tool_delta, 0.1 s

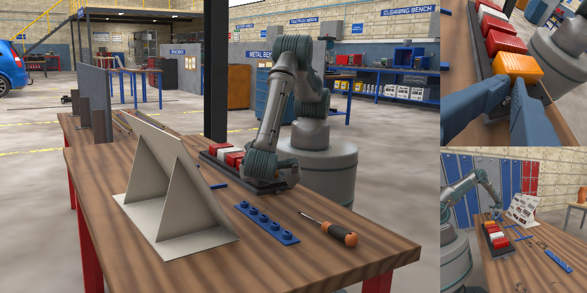R 134 379 1106, 12 40 91, 98 -19 -5, 8. Base. Camera 1301, 0 25 97, 100 -1 0

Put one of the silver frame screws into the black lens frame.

R497499501500500500499 B500500500
